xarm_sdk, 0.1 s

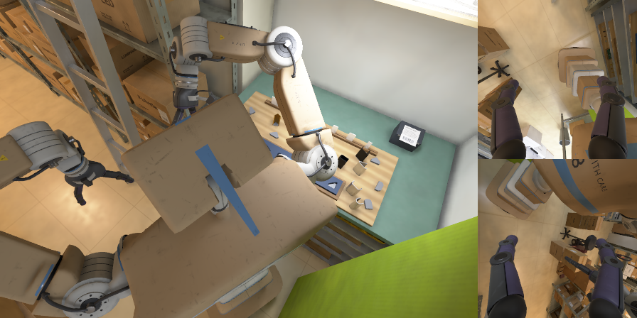R 287 -20 444, -45 38 -80, -48 65 58, 126, tips 0 -74 146, 0 74 147. L 318 260 329, 0 0 -100, 0 -100 0, 126, tips 0 75 146, 0 -74 147. Base. Camera -139 47 979, 45 -27 -85, -51 -86 0
right.set_servo_cartesian([286.8, -20.4, 444.3, 144.0, -6.4, -139.0])
right.set_gripper_position(850)
right.move_thumb(0.0, -74.5, 146.1)
right.move_index(0.0, 73.8, 146.7)
left.set_servo_cartesian([317.8, 260.4, 328.6, 179.8, 0.1, 0.1])
left.set_gripper_position(850)
left.move_thumb(0.0, 74.6, 146.0)
left.move_index(0.0, -74.0, 146.6)
base.move(0.0, 0.0, 0.0)

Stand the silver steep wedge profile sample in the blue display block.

right.set_servo_cartesian([230.2, -55.3, 526.0, 127.3, 12.4, -118.5])
right.move_thumb(0.0, -74.4, 146.1)
right.move_index(0.0, 73.6, 146.8)
left.set_servo_cartesian([317.7, 260.2, 328.6, 180.0, 0.1, 0.1])
base.move(-0.1, 0.1, 0.0)
